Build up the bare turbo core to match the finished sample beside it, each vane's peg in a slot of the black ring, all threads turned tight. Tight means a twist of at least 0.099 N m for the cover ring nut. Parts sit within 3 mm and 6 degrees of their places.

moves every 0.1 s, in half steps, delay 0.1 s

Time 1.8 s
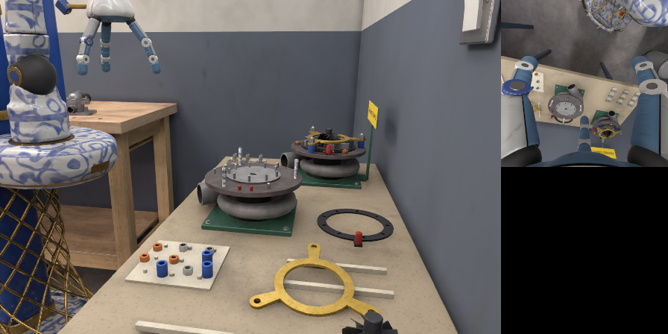C516 R431506455500600499546500589142t500418647i571541647m429541647e366429503

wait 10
Rt500506500i495497500m505497500
Rt500512500i490494500m510494500
Rt500511500i490494500m510494500
Rt500509499i491495499m509495499
Rt500506500i491495500m509495500
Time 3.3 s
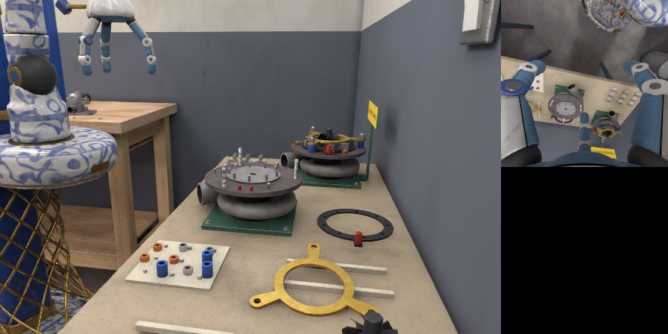C516 R431506455500600499546500589118t500432647i558533647m442533647e366429503

Rt500505500i490495500m510495500
Rt500506500i490494500m510494500
Rt500507500i490494500m510494500
Rt500508500i490494500m510494500 B502498501
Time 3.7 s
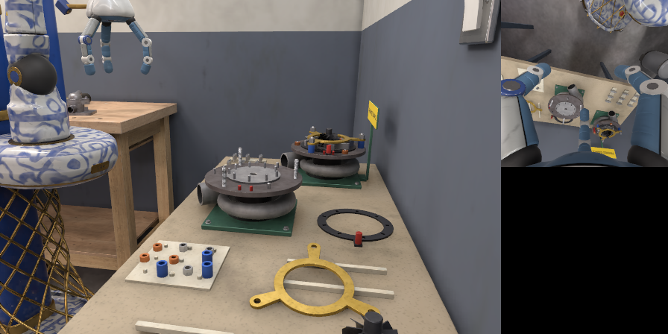C516 R431506455500600499546500589098t500439647i547527647m453527647e366429503

Rt500508500i490494500m510494500 B506493504
Rt500508500i490494500m510494500 B513485508
Rt500508500i490494500m510494500 B520477512
Rt500508500i489494500m511494500 B526470516
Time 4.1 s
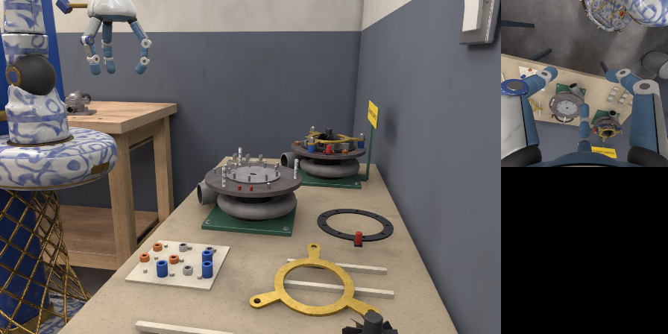C516 R433506450500600499544501590073t500449647i535520647m465520647e368429496

Rt500511500i489494500m511494500 B532464519
Rt500512500i489494500m511494500 B537458522
Rt500512500i489494500m511494500 B541454524
Rt500512500i495497500m505497500 B544451527
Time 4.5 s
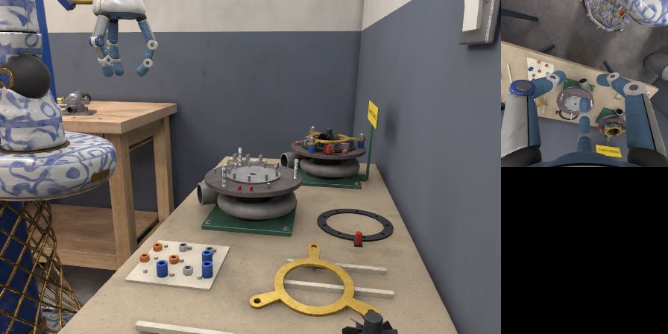C516 R443506433500600499538500592044t500463647i523513647m477513647e375429476

Rt500513500i496497500m504497500 B546449528
Rt500512500 B548447528
Rt500506497i489493495m511493495 B549446529
Rt500502500i499500500m501500500 B547447528
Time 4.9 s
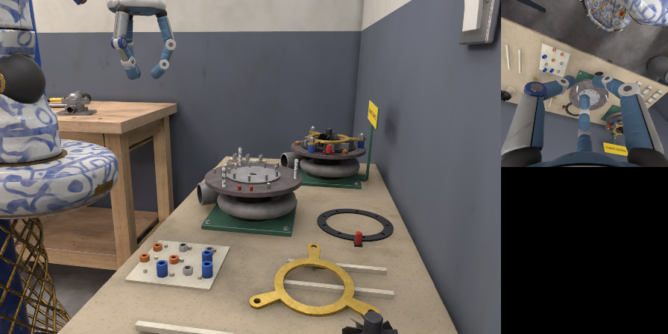C516 R460506411500600500530500595022t500477645i515508645m485508645e386429450

Rt500502500 B545449527
Rt500502501 B542452525
B539457524
Rm499500500 B534462521
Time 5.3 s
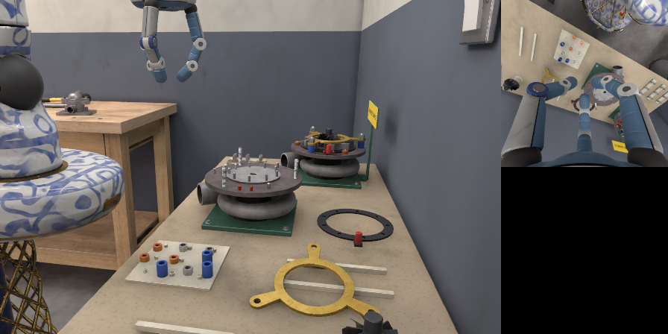C516 R472506396500600500524500597026t500479646i518511647m482511647e398429428

B529467517
B523474513
B516482510
B509490506
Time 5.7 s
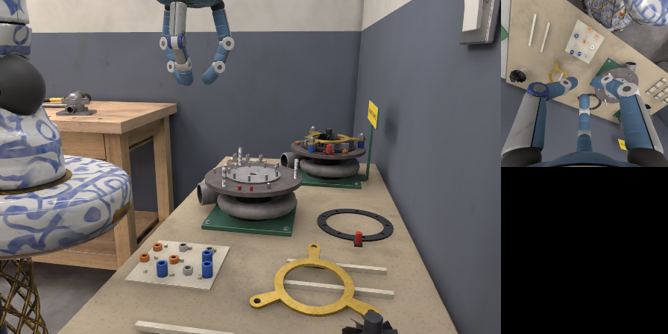C516 R481506387500600500520500598026t500479646i518511647m482510647e405429416

hold
hold
hold
hold
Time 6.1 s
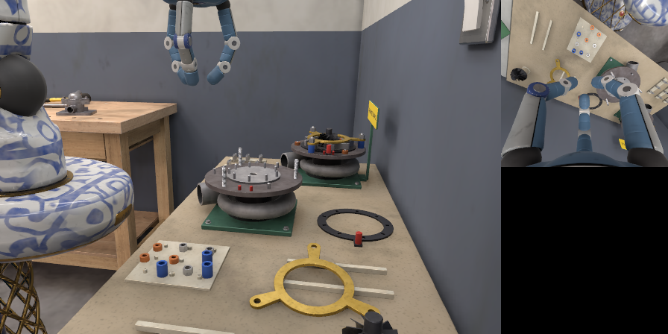C516 R481506387500600500519500598026t500479646i518511647m482510647e406429415

hold
R501522498
R501548496500502500500
R505576493500508500500
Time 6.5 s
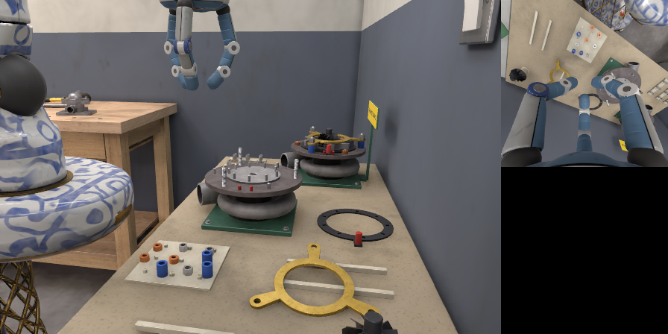C516 R481511386500600500520500598026t500479646i518511647m482510647e407429414

R505596493500514500500
R505616493500518500500
R505626491500520500500
R505632491500522500500
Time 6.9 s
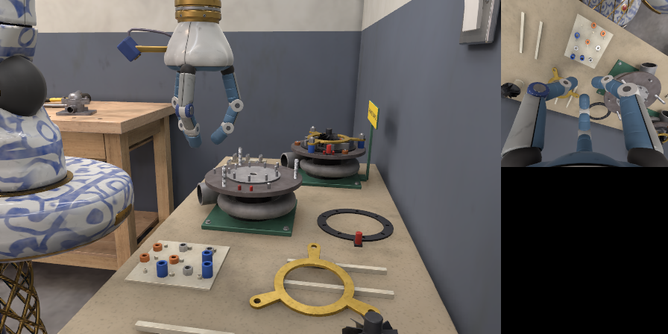C516 R483534385500600500531500595026t500479646i518511647m482510647e418431413

R505630491500522500500
R505618493499518497500
R504602495499514497500
R502578494498510499500
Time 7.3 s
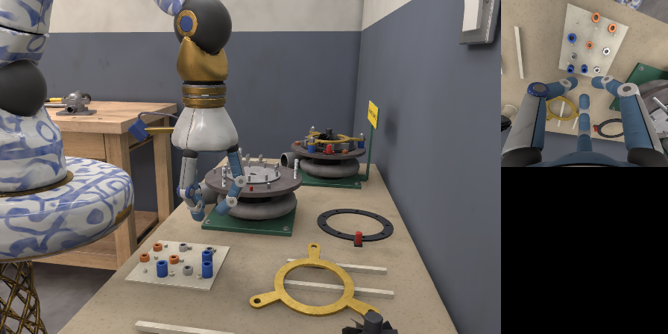C516 R484558383500600500543500590026t500479646i518511647m482510647e434437410

R501556496500506500500
R503528499
hold
R500500500
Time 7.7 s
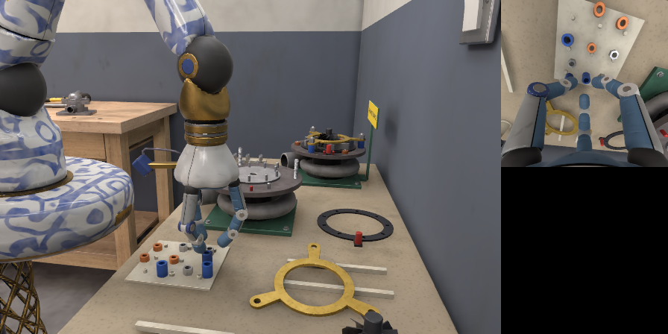C516 R484566383500600500546500589026t500479646i518511647m482510647e439440408

hold
R500502500
R497512503
R496524505
R497530503
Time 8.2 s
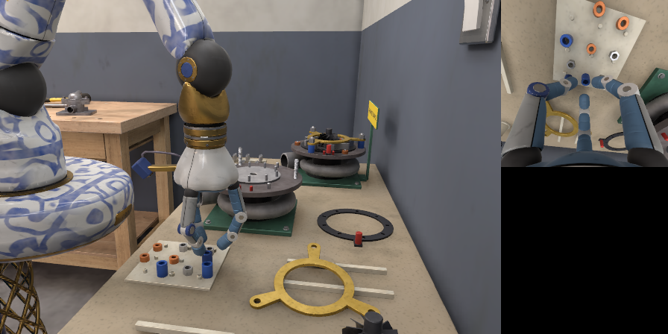C516 R483569383500600500545500589026t500479646i518511647m482510647e441441408

R497526501
R497516501
hold
hold
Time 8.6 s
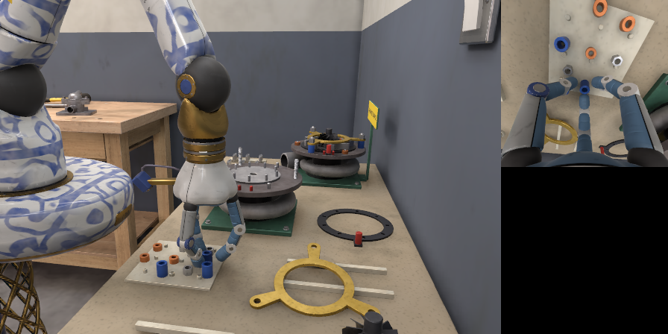C516 R483572383500600500546500589026t500479646i518511647m482510647e443443407

hold
Rt500504501i495497500m505497500
hold
Rt500505500i495497500m505497500
Rt500506499i495497499m505497499
Rt500506500i495497500m505497500
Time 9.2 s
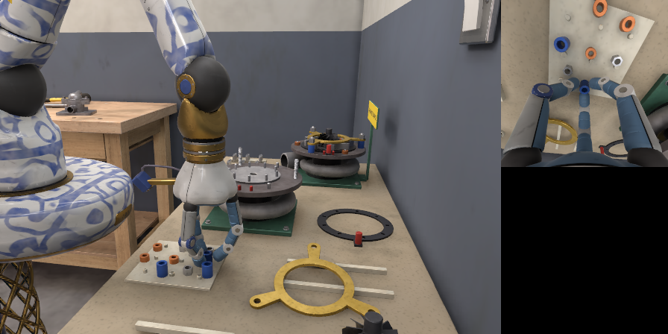C516 R483572383500600500546500589014t500485647i513508647m487507647e443443407

Rt500503500i497498500m503499500
Rt500503498i495497497m505498497
Rt500506496i491495494m509495494
Rt500509495i488493492m512493493
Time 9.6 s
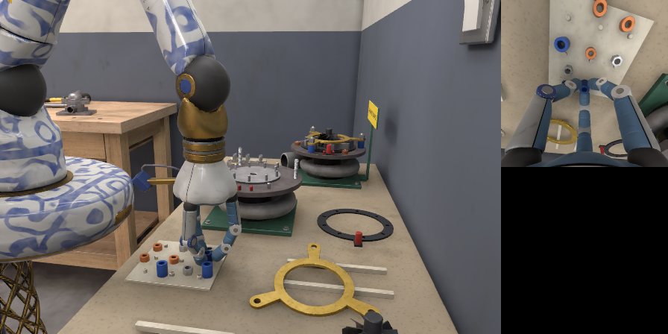C516 R483572383500600500546500589011t500486647i512507647m488507647e443443407

Rm511494494
R500496500t500508496i490494494
R500488500
R502472507
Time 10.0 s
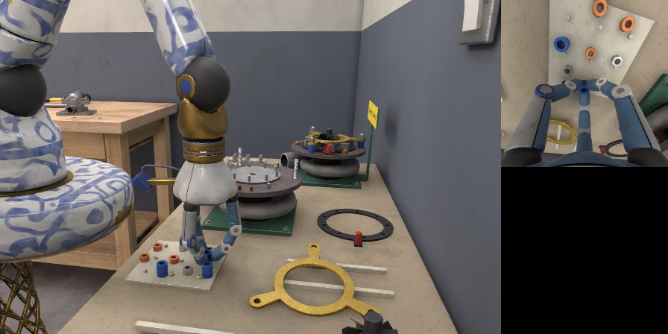C516 R483572383500600500546500589011t500487646i511507646m489507646e442442407

R503450520500498500500
R506428543500496500500
R510412567500494500500
R512406585500494500500
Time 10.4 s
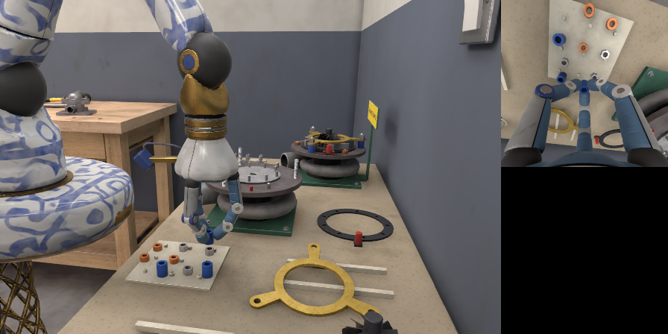C516 R484558392500600500543500590011t500487646i511507646m489507646e432436413

R513406594500492500500m510493494
R513416592500492500500
R512434585501494503500
R511464570501496503500
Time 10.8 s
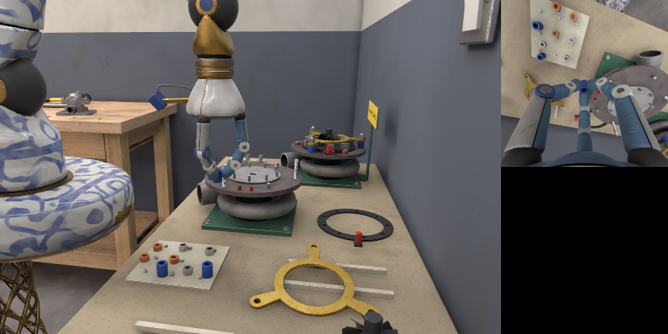C516 R487540410500600499539501592011t500486646i511507646m488506646e420432418

R508494550
R505510527
R502508511
hold
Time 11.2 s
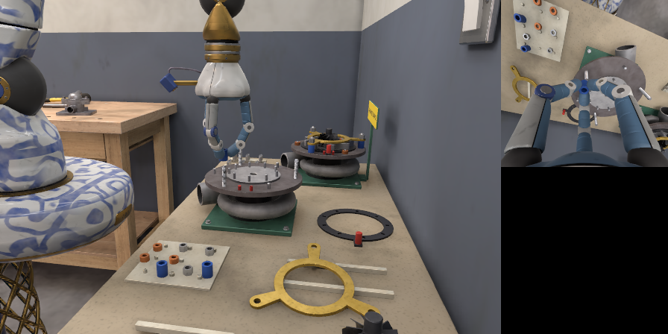C516 R488540417500600499538501593011t500486646i511507646m488506646e421432420

hold
hold
R500506500
R499510502
R499510502
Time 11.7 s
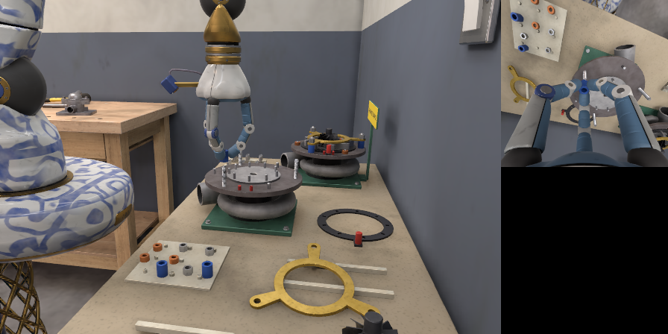C516 R488541417500600500538500592011t500486646i511507646m488506646e422432420

R499508502
R500514500
R500520500
R500524500
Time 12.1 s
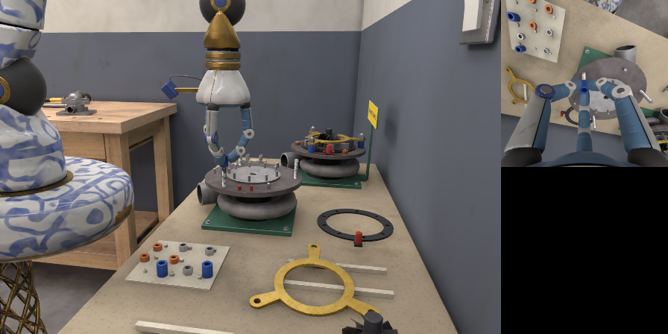C516 R488544418500600500538500592011t500486646i511507646m488506646e423433420

R500524500
R500524500
R500524500
R500524500e516506510
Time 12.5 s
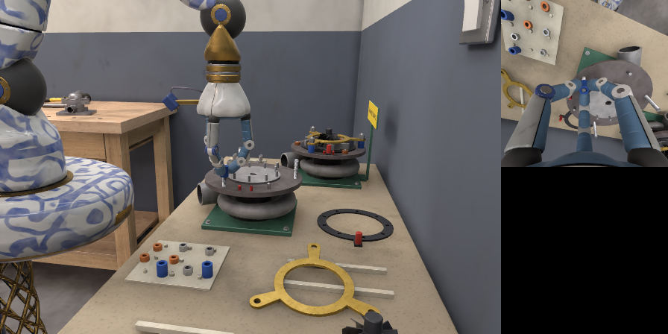C516 R488550418500600500538500593011t500486646i511507646m488506646e427434420

R501522498
R500514500
hold
hold
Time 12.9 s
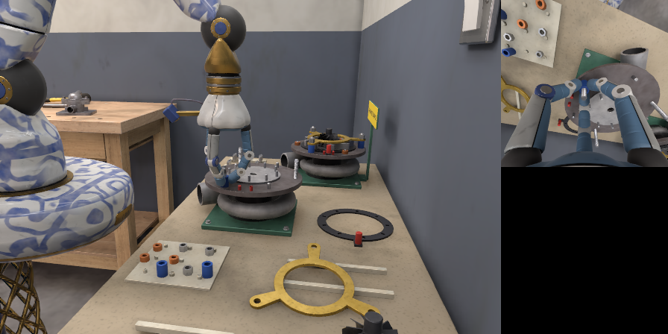C516 R488553418500600500538500592011t500487646i511507646m489506646e429435421

R500500500
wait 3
Rt500505498i494497498m506496497
Rt500501500i499499500m501499500
Rt500499500i501500500m499500500
Rt500498500i501501500m499501500
Rt500498499i502501499m498501499
Rt500498499i502501499
Rt500495500i505503500m495503500
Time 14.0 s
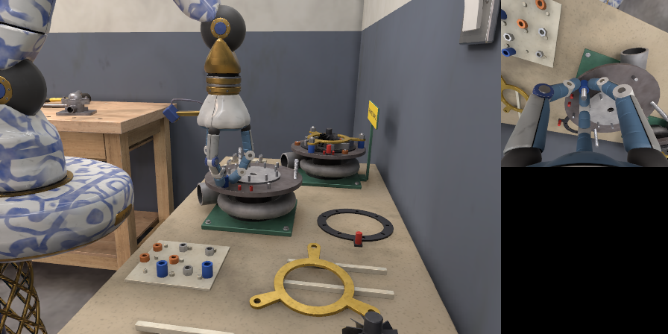C516 R488553418500600500538500593016t500484646i513508646m486508646e429435421

hold
hold
hold
R500490500
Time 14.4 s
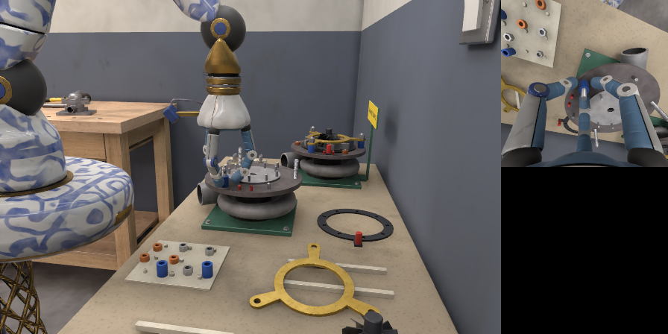C516 R488553418500600500538500593025t500479647i518510647m482510646e429435421

R500470500
R499442497
R500414494
R498398487500502500500
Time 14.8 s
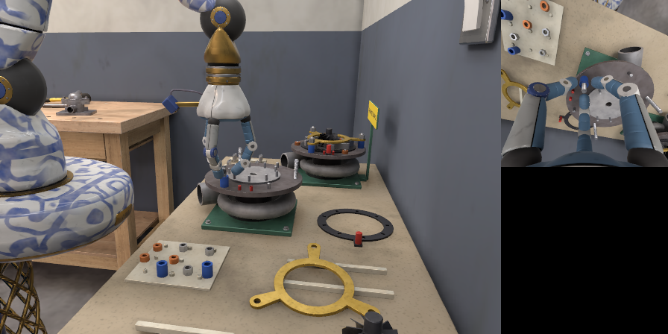C516 R488544418500600500538500593026t500479647i518510647m482510646e421432420

R498392476
R495406460500504500500
R494438445
R495480430
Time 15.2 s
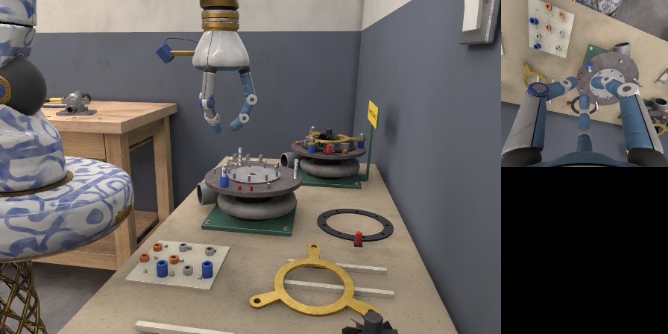C516 R487524411501600500540500592026t500479647i518510647m482510646e412430418

R494522417499504502500
R494558411
R491586412500504500500
R492602416500504500500
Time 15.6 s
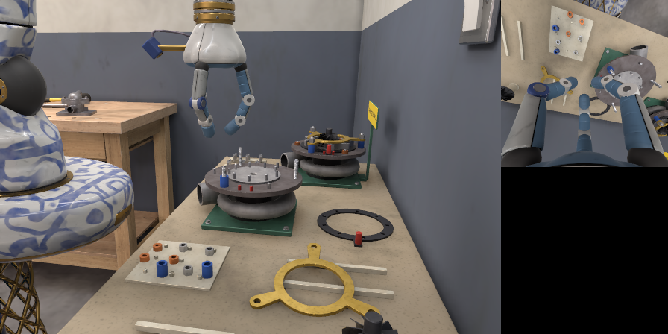C516 R486530394500600500542500591026t500479647i518510647m482510646e418431415

R493612425500506500500
R494614434
R495610449498504499500
R495596462
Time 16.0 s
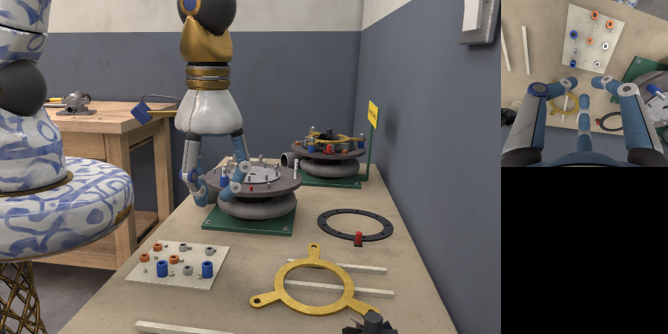C516 R484556378499600501545500589026t500479647i518510647m482510646e434438409

R497572478
R499548491
R499524497
hold
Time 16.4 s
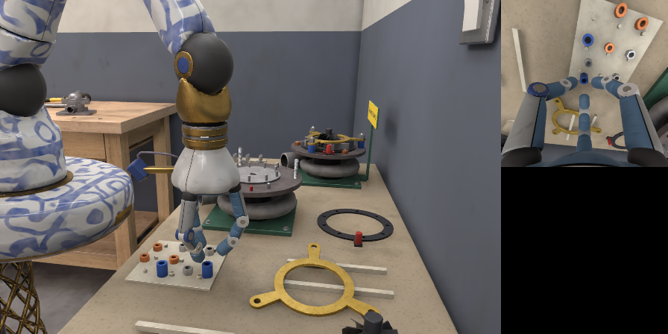C516 R484567375499600500545500589026t500479647i518510647m482510646e442442405

hold
hold
hold
R500510500
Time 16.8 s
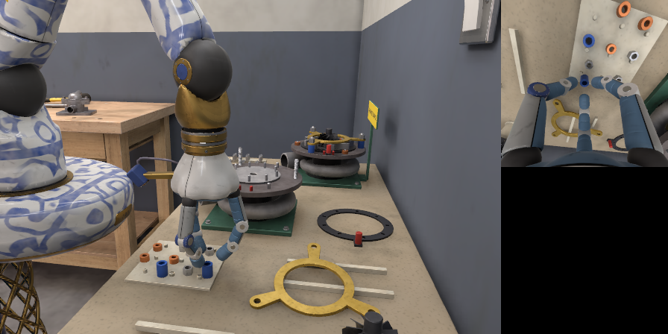C516 R484567375500600500545500589026t500479647i518510647m482510646e442442405

R500522500
R500526500
R500520500e516510502
R500512500
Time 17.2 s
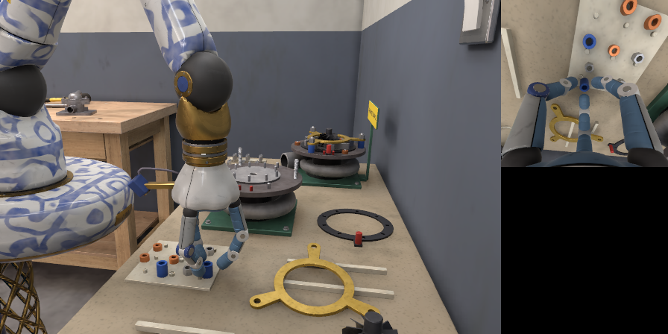C516 R484572375500600500545500589026t500479647i518510647m482510646e445444405

hold
R500500500
hold
hold
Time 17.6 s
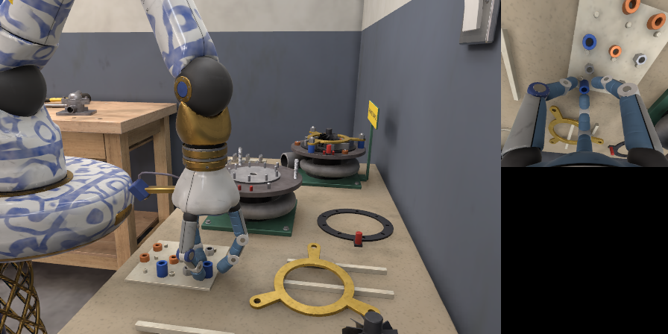C516 R484572375500600500545500589026t500479647i518510647m482510646e445445405

hold
Rt500505500i496497500m504498500
hold
Rt500505500i495497500m504498500
Rt500505500i495497500m504498500
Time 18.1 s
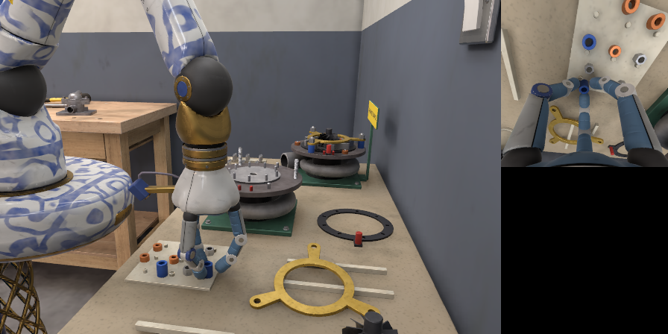C516 R484572375500600500545500589016t500484647i514508647m486508647e445445405

Rt500505500i495497500m504498500
Rt500505500i495497500m504498500
Rt500502499i497498498m503498498
Rt500505497i492496495m507496496
